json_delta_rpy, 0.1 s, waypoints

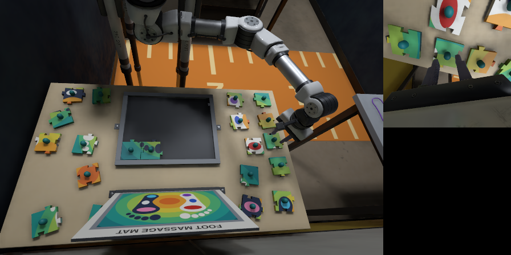R 604 509 59, 1 -1 -100, -87 -50 0, 36. Base. Camera 880 69 711, -43 13 -89, 5 99 12

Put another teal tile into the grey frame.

{"arm": {"position": {"x": 0.0, "y": 0.0, "z": -15.0}, "rotation": {"roll": 0.0, "pitch": 0.1, "yaw": 0.4}}, "base": {"forward": -0.5, "left": -0.1, "turn_left": 0.0}}
